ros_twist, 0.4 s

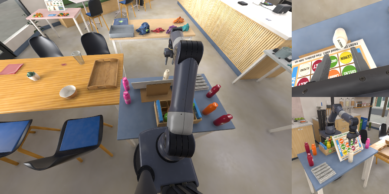R 667 -123 1071, -1 0 -100, -2 -100 0, 46. Base. Head -6 57. Camera 11 146 1602, 54 -6 -84, -11 -99 0

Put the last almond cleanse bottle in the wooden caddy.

twist: {linear: {x: -0.001, y: 0.001, z: -0.086}, angular: {x: 0.00, y: 0.00, z: 0.00}}
gripper: {position: 0.051}
cmd_vel: {linear: {x: 0.000, y: 0.000}, angular: {z: 0.000}}
head: {pan: 0.00, tilt: 0.00}
